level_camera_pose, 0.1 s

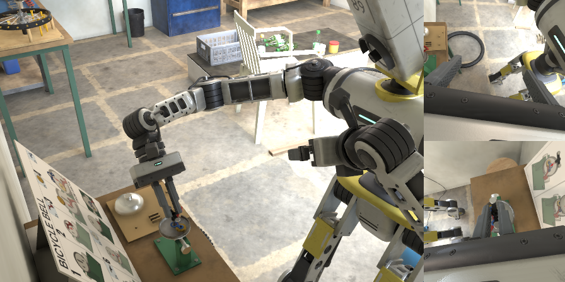R -96 636 674, 35 72 -60, -86 0 -51, 13. L 204 453 637, -14 60 79, 98 0 18, 110. Camera 1621, -1 56 83, 100 1 0
R476659419535572440414500449013 L551613409486560579598500518110

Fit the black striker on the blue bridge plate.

R476659419535572440414500449010
